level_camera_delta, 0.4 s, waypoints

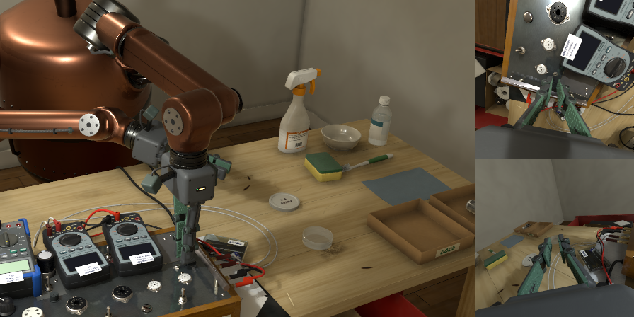R 12 722 1324, 93 17 -31, -32 0 -95, 18. L -42 750 1061, 1 100 0, -51 1 86, 13. Camera 1659, 3 47 88, 100 -7 0

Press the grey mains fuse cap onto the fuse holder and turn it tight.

R500500500500500500500 L503502500500500501487
